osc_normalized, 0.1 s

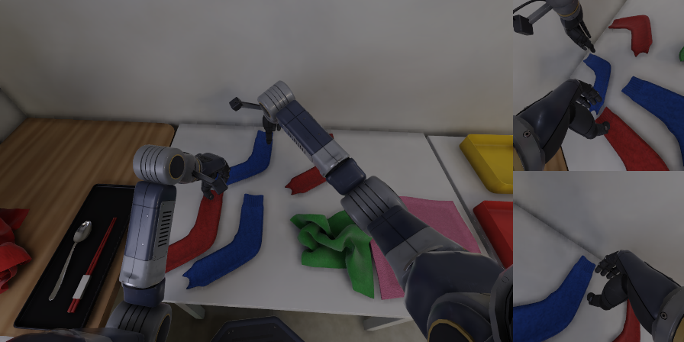R 680 -107 833, -1 0 -100, 98 -21 -1, 46, tips 15 16 124, 21 76 125, 4 78 125, -12 78 122, -27 80 109. L 486 62 835, 0 0 -100, -85 53 0, 46, tips 15 -16 124, 21 -76 125, 4 -78 125, -12 -77 122, -27 -80 109. Base. Head -6 52. Camera 109 -8 1371, 62 -6 -78, -10 -100 0

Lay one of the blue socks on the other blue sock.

[0.022, 0.007, -0.014, 0.000, 0.000, 0.000, 0.23, 0.003, 0.043, -0.005, 0.000, -0.025, -0.005, 0.000, -0.016, -0.002, 0.000, 0.000, 0.000, 0.000, 0.000, 0.000, 0.039, -0.001, -0.016, 0.002, 0.001, -0.088, 0.23, 0.003, -0.042, -0.005, 0.000, 0.025, -0.005, 0.000, 0.016, -0.002, 0.000, 0.000, 0.000, 0.000, 0.000, 0.000, 0.000, 0.000, 0.000, 0.000, 0.000]
